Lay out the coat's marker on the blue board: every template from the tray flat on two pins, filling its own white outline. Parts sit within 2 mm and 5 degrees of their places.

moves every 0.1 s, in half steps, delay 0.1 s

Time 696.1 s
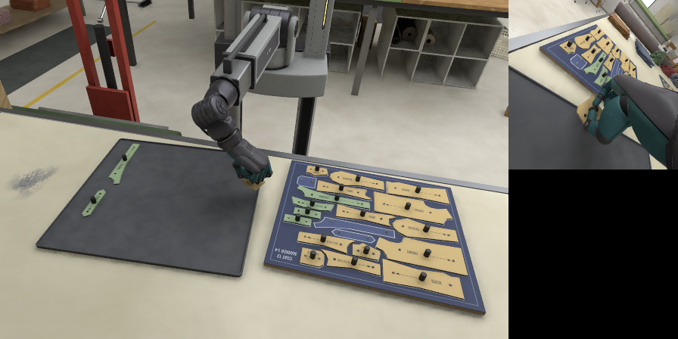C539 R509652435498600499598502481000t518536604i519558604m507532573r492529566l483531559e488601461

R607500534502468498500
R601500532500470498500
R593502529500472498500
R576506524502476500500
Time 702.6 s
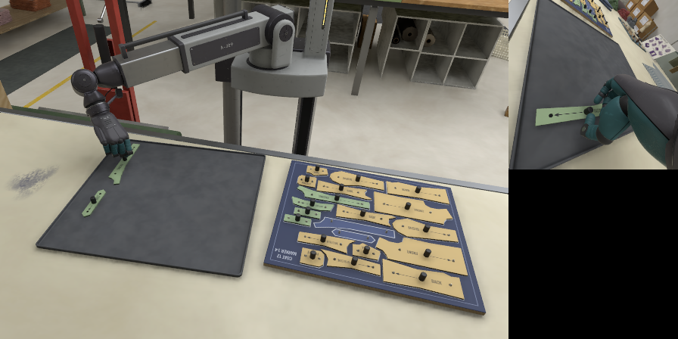C539 R408660469500600500570500429008t518528604i518567605m506536586r491532578l482532570e406608500

R502508498t499504500i500497500
R502516498t500505500i501495500
R502520498t500504500
R502518498t500503500i501495499
Ri501495499
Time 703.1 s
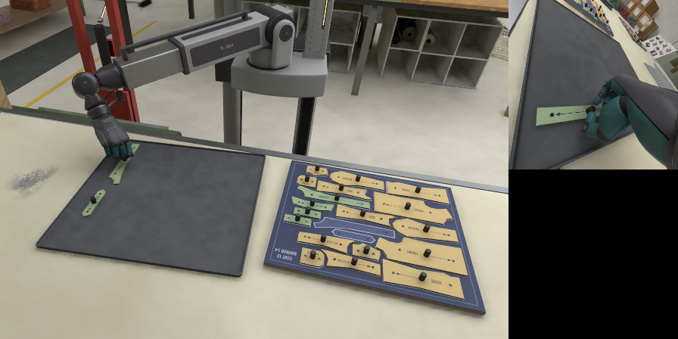C539 R408662469500600500570500429002t518532604i518563605m506536586r491532578l482532570e406610500

Rt500502500i501495499
R500500498i500498499
Rt500500499i500498499m500500499r500499499l501500500
Rt500502498i500497498m500498496r500499496l501499497
Rl502499496
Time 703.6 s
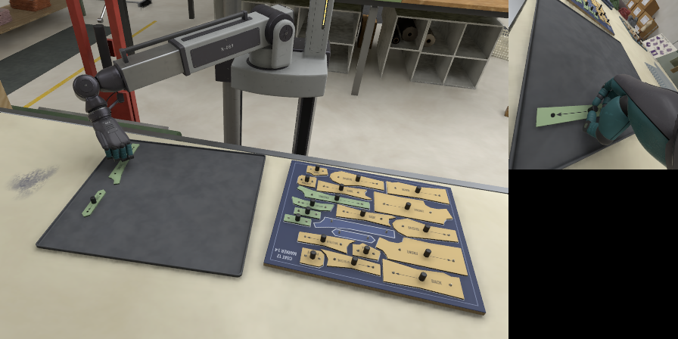C539 R408664469500600500570500429000t518534604i519559604m506536586r491531578l482532570e407611500

Rt501504498i501495497m500498496r500499496l502499496
R500498498t500504499i501495498m500498496r500499496l501499496
R500490498m500498496r500499496l501499496
R502482498t500503498m500499496r500499496l501500497
